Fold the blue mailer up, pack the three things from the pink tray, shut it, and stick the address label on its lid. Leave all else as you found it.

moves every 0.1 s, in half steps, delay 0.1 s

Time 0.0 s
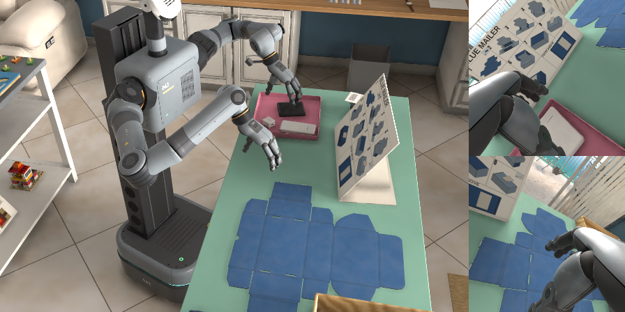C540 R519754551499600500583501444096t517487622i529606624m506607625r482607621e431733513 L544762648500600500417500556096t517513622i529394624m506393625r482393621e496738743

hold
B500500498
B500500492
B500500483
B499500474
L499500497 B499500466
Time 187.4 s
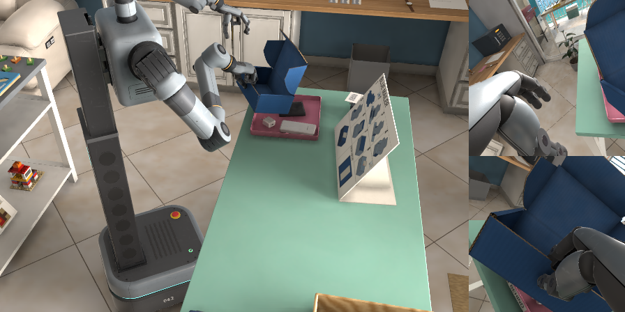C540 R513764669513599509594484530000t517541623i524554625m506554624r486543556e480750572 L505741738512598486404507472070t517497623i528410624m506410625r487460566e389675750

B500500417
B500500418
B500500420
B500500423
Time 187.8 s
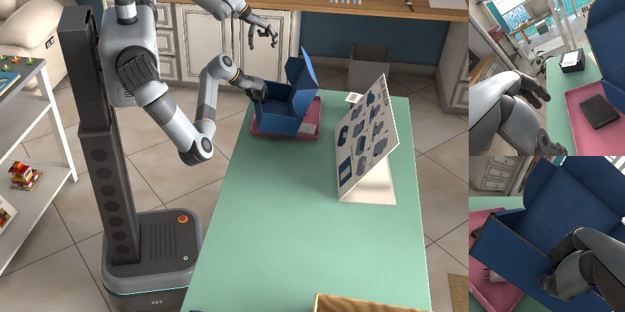C540 R521764641515599506599484505000t517541623i524554625m506554624r486543556e465750555 L531741709508598483400507496070t517497623i528410624m506410625r487460566e421675750

B500500428
B500500433
B500500440
B500500447
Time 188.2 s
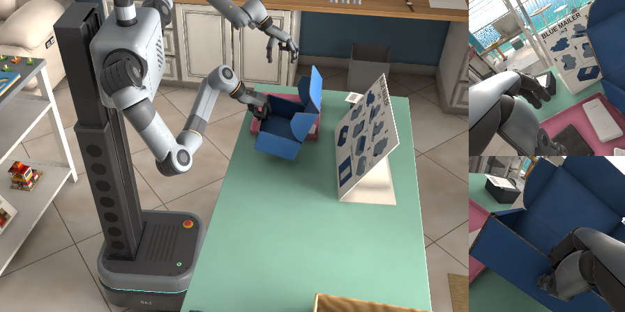C540 R522764614516599502597484484000t517541623i524554625m506554624r486543556e449750542 L547741679504598482402507518070t517497623i528410624m506410625r487460566e448675743

R499498502 B500500454
B500500462
L498500503 B500500471
B500500480
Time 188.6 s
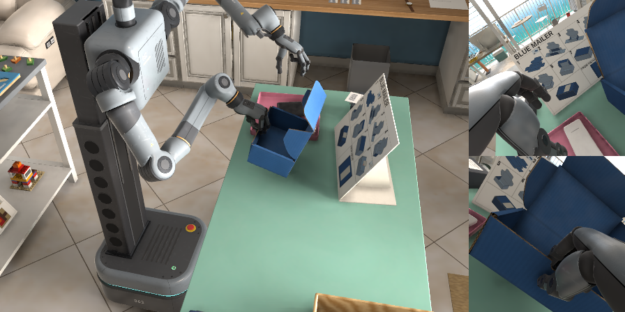C540 R520764597516599500594484470000t517541623i524554625m506554624r486543556e438750537 L553741657501598482405507532070t517497623i528410624m506410625r487460566e465675735

R501498503 B500500489
R501500503500498500500 L499498502
hold
hold
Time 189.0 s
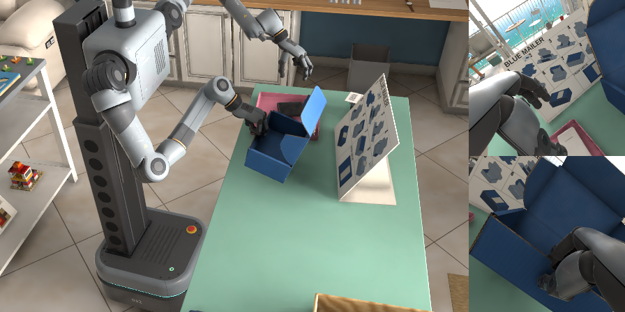C540 R519764593516599499593484467000t517541623i524554625m506554624r486543556e434750535 L555741652501598482407507535070t517497623i528410624m506410625r487460566e469675732

hold
Ri498480490m500486492 L500500500
R500498500
hold
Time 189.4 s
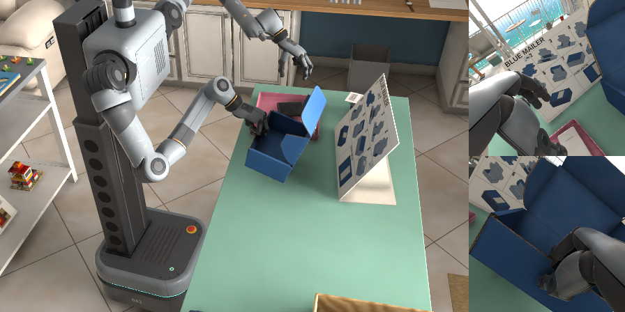C540 R519764593516599499593485467000t517541623i524554625m506554624r486543556e434750535 L554741652501598481407507535070t517497623i528410624m506410625r487460566e469674732

hold
hold
R488520488500498500500 L502522520504522498500t500501500i500499500m500498500
R477542476500496500500 L505544541508542495500t500507500i501494500m500493500
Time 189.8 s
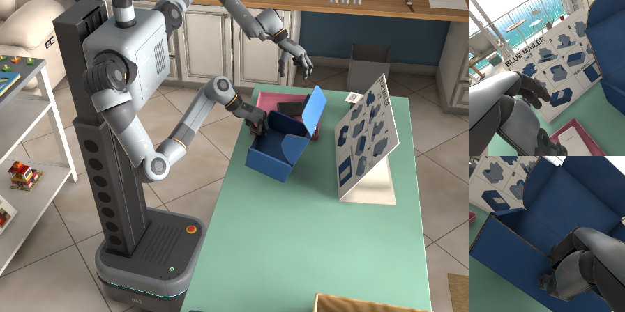C540 R519764593516599500593484467000t517541623i524554625m506554624r486543556e434750535 L554741652500598482407507537070t517497623i528409624m506410625r487460566e469674732

R472550473500494500500 L511550551508550495500t500512500i501488501m500488500
R472548473502494501500 L511550551508552495500t500514499i501489500m500485500
R475550473502496501500 L509550550509552494500
R476550474502496501500 L507552549509552494500i500497499
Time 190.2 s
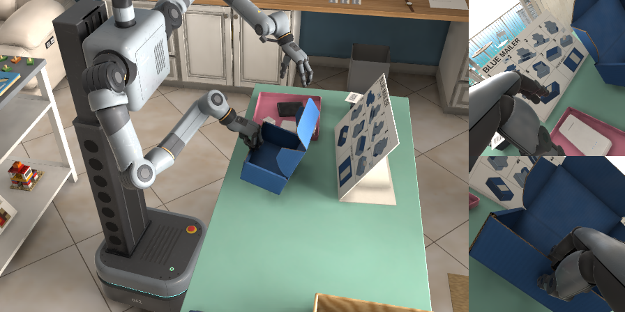C540 R513775587515599501595486471000t517540623i524554625m506554624r486543556e425751529 L556752663498599488428507569096t516510623i529398625m506396625r487460566e470676732

R483544482501496503500e473494479 L506550548508552495500
R493538489501498506500 L506550548508552495500
R501534494502500508500 L507552549509552494500
R504532498504500509500 L507554549509552494500
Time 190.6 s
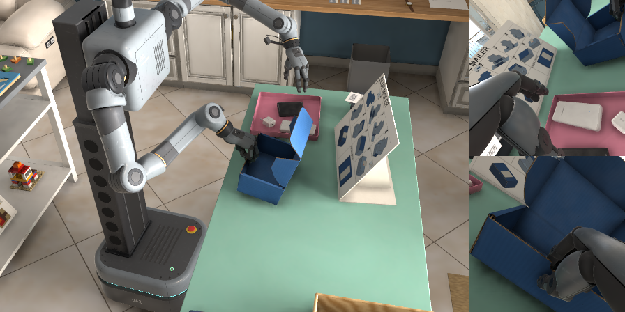C540 R510784584512599502596489473000t517540623i524554625m506553624r486543556e418751525 L558763674498600494460505591096t516512622i529394624m506393625r487460566e474684731

R503530499504500509500 L507552549509552494500
R504530498502500508500 L507548546509548496500
R503518499501500506500t503525489m500489493 L504528528507530497500
L500510507503512499500
